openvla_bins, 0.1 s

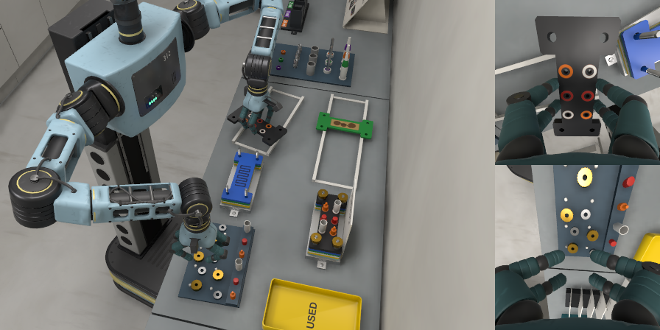R -114 222 1132, -1 69 73, 99 10 -8, 29, tips 19 -22 109, 19 23 110, -19 23 109, -19 -23 109. L 29 -134 1480, -1 66 75, -66 56 -50, 46, tips 19 31 130, 19 -31 131, -19 -31 131, -19 31 131. Base. Camera 1115, 1 -66 -75

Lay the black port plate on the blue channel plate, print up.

129 132 128 126 137 139 39 128 130 128 128 126 127 128 126 127 128 130 127 126 131 119 128 137 139 70 128 128 128 128 128 128 128 128 128 128 128 128 128 128 128
